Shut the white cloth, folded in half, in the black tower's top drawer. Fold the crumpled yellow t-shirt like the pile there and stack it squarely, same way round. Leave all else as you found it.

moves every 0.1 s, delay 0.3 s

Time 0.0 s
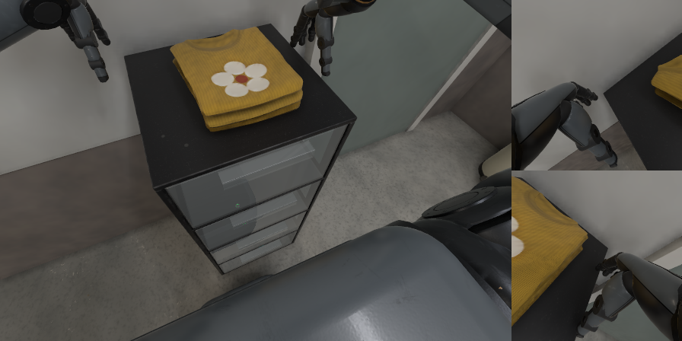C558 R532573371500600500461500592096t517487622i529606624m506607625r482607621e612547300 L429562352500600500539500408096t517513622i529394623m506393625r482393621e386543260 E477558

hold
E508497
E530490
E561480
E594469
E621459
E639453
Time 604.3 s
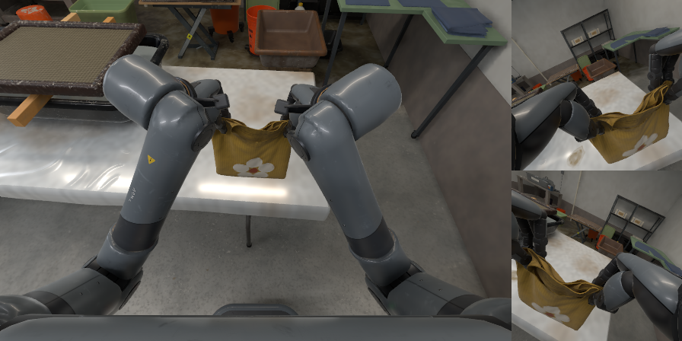C555 R518589342474596514503487599003t515532624i524551625m506551626r487548621e567616268 L483588345526596512497514401002t514468624i524451625m506448627r487452621e435615270 E500555

R500479499e500480499 L500479500e500479500
R500480500e501480499 L500479500e500479500
R500480500e501479500 L500479500e500479500
R500479500e500479500 L500479500e500479500
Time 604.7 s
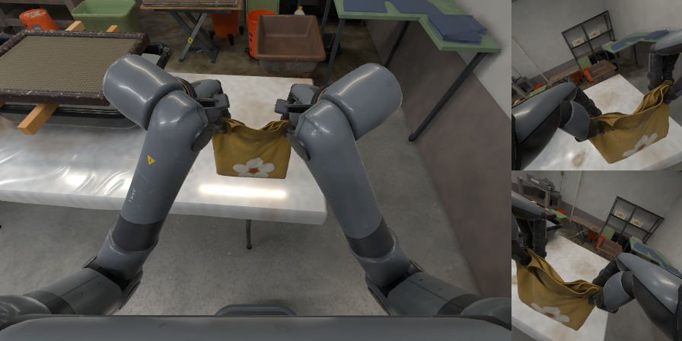C555 R518589342474596514503487599003t515532624i524551625m506551626r487548621e567616268 L483588344526596512497514401002t514468624i524451625m506448627r487452621e435615270 E500555

R500479500e500479499 L500479500e500479499
R500479500e500479499 L500479500e500479499
R500481500e501480498 L500481499e499480498
R500484500e502481495 L500485499e498481496
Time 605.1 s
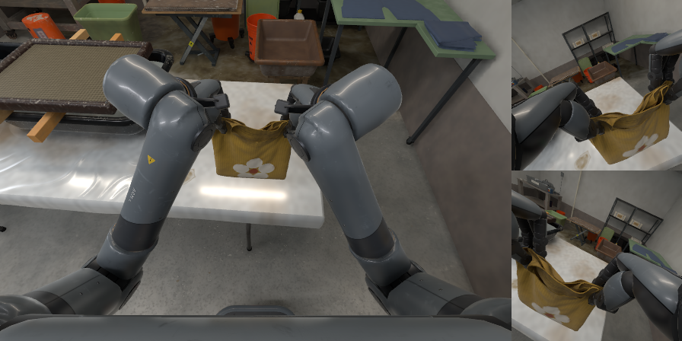C555 R518589342474596514503487599003t515532624i524551625m506551626r487548621e567616268 L483588344526596512497514401002t514468624i524451625m506448627r487452621e435615270 E500555

R500490499e502487496 L500490500e498487496
R500495499e501495498 L500495500
L500499500
R500499501
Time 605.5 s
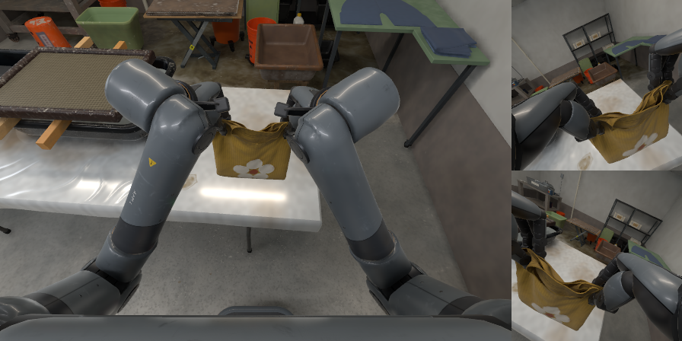C555 R518591342474596514503487599003t515532624i524551625m506551626r487548621e568617267 L483590344526596513497514401002t514468624i524451625m506448627r487452621e435616268 E500555

hold
hold
hold
B500500497
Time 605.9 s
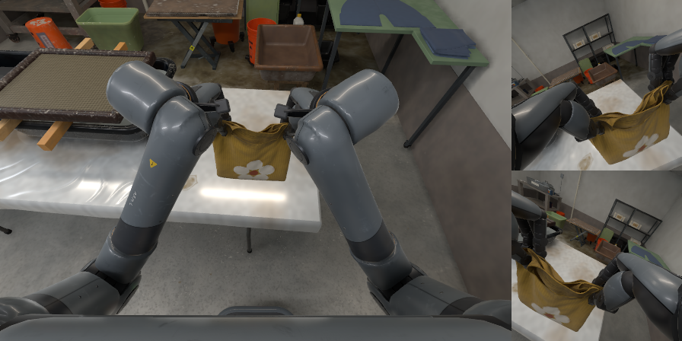C555 R518591342474596514503487599003t515532624i524551625m506551626r487548621e567617266 L484590344526596512497514401002t514468624i524451625m506448627r487452621e435616268 E500555

B500500492
B500500485
B500500477
B500500471
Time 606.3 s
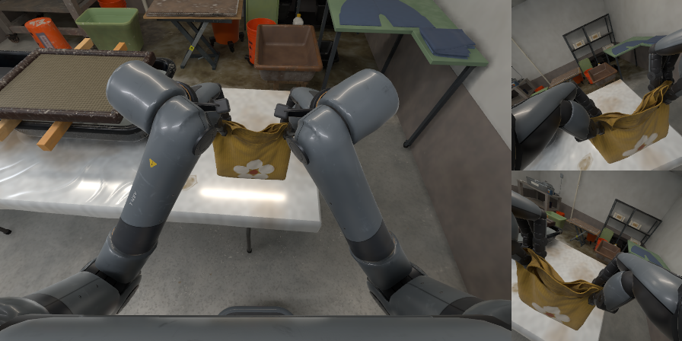C555 R518591342474596514503487599003t515532624i524551625m506551626r487548621e568617267 L484590344526596512497514401002t514468624i524451625m506448627r487452621e435616268 E500555

R502500499 L502499500 B500500465
B500500459
B500500453
B500500448
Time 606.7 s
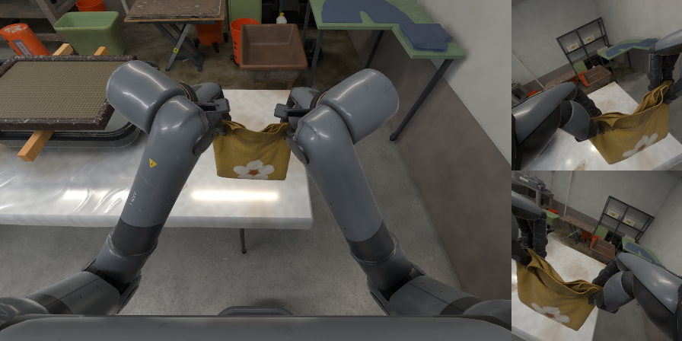C555 R518591342474596514503487599003t515532624i524551625m506551626r487548621e568617266 L484590344526596512497514401002t514468624i524451625m506448627r487452621e435616268 E500555

B500500443
R501499500 B500500438
B500500434
B500500429
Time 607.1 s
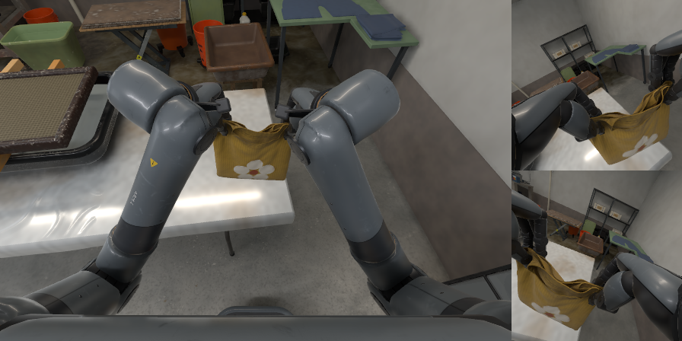C555 R518591342474596514503487599002t515532624i524551625m506551626r487548621e568617266 L484590345526596512497514401002t514467624i524451625m506448627r487452621e435616269 E500555

B500500426
L501500499 B500500423
B500500420
B500500417
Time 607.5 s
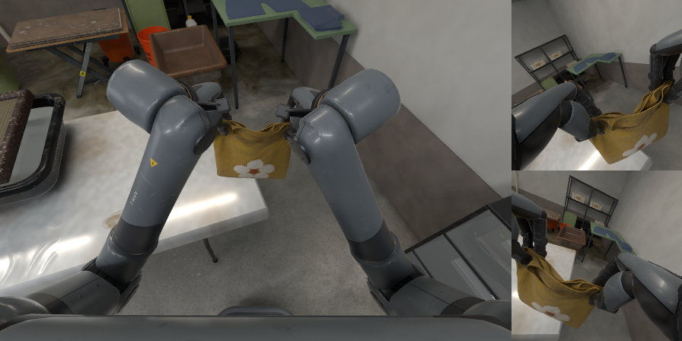C555 R518591342474596513503487599002t514532624i524551625m506551627r487548621e568617266 L484590345526596512497514401002t514467624i524451625m506448627r487452621e435616268 E500555

R501500499500501500500 B500500416
B500500415
L500499500 B500500415
B500500415
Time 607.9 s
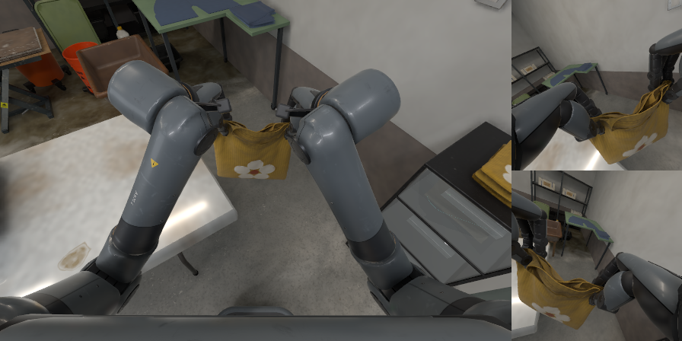C555 R518591342474596514503487599002t514532624i524550625m506552627r487548621e568617266 L484590344526596512497514401002t514467624i524451625m506448627r487452621e435616268 E500555

B500500416
B500500417
B500500418
B500500420
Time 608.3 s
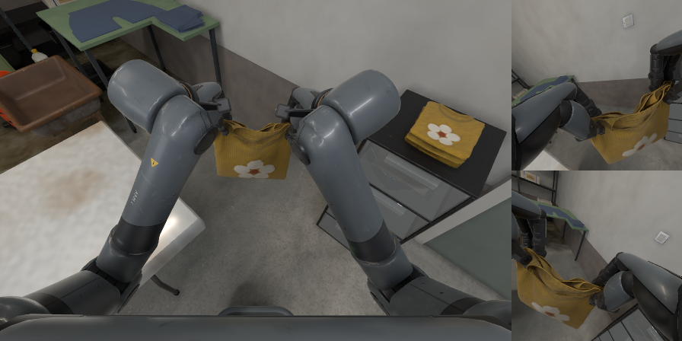C555 R518591342474596514504487599002t513532624i524550625m506552627r487548621e568617266 L484590345526596512497513401002t514467624i524450625m506448627r487452621e435615269 E500555

B500500423
B500500427
R499499500 B500500431
B500500436
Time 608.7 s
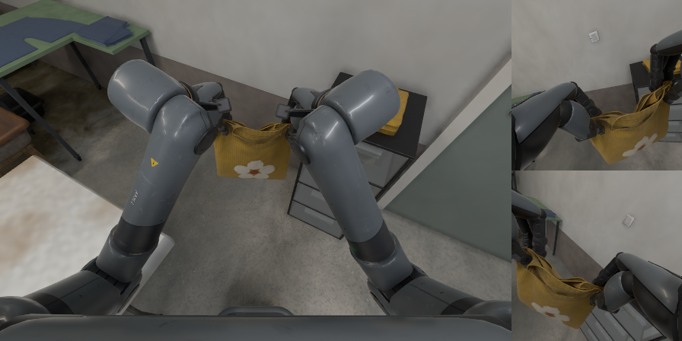C555 R518591342474596514504487599002t512533624i524550625m506552627r487548621e568617266 L484590345526596512497513401002t514467624i524450625m506448627r487452621e435615269 E500555

B500500440
B500500445
B500500450
L499500499 B500500457
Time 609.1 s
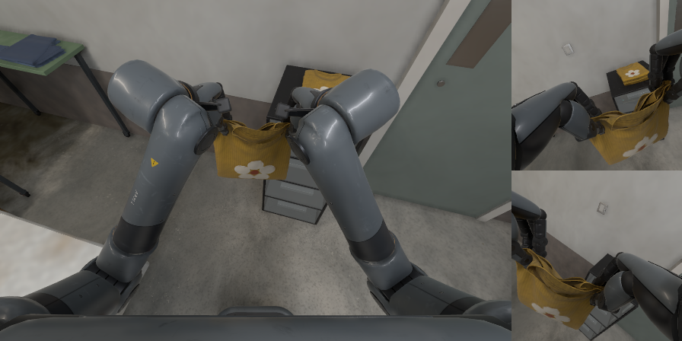C555 R518591342474596514504487599002t512533624i524550625m506552627r487548621e567617267 L484590345526596512497514401002t514467624i524450625m506448627r487452621e435615269 E500555

Rm500483490 B500500463
B500500469
R498500500 B500500474
Rt510541480 B500500481
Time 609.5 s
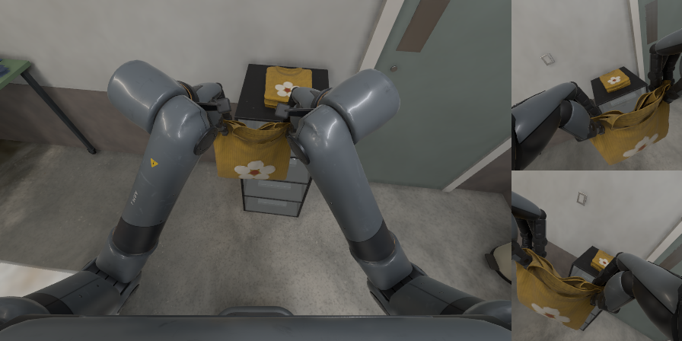C555 R518591342474596514504487599002t511533624i524550625m506552627r487548621e567617267 L484590344526596512497514401002t514467624i524450625m506448627r487452621e435616268 E500555

L499500500 B500500488
R499500499500499500500
B507500499
B521500500
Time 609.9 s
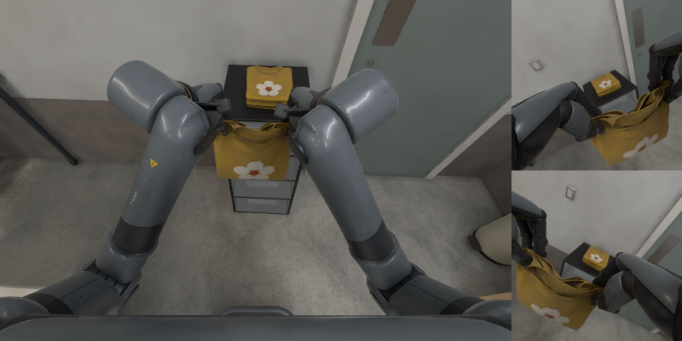C555 R518591342474596514504487599002t511533623i524549625m506553627r487548621e567617267 L484590344526596512497514401002t514467624i524450625m506448627r487452621e435616268 E500555

B536500500
R501503508 B547500501
L500503508 B551500501
B548500500
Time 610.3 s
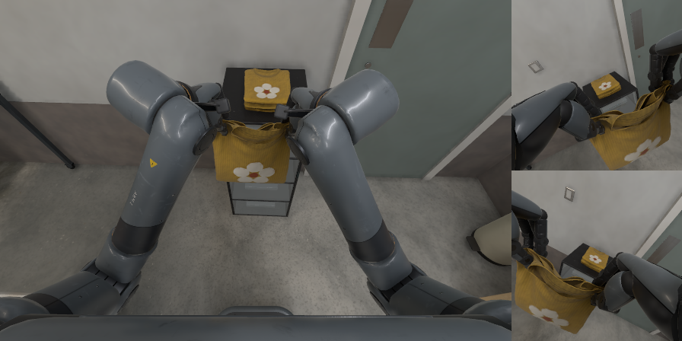C555 R518590342474596514503486599002t511533623i524549625m506553627r487548621e568617269 L484589345526596513498514401002t514467624i524450625m506448627r487452621e435616271 E500555

B537500500
B522500500
hold
hold
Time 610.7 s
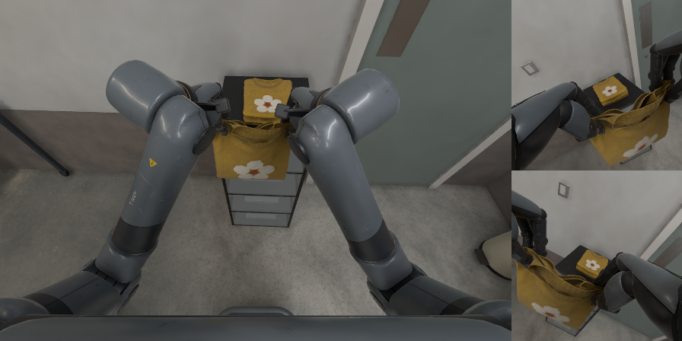C555 R518591341474596513503488599002t511533623i524549625m506553627r487548621e567616264 L483590344526596512497513401002t514467624i524450625m506448627r487452621e435615266 E500555

R500498496501500500500
hold
hold
hold
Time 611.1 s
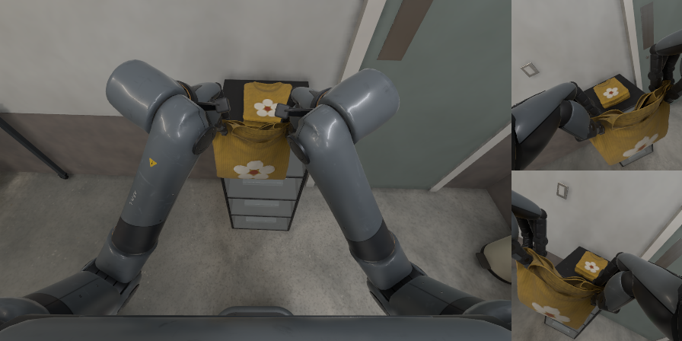C555 R518590342474596514503486599002t511533623i524549625m506553627r487548621e567617268 L483589345526596513497514401002t514467624i524450625m506448627r487452621e435616270 E500555

hold
hold
hold
hold
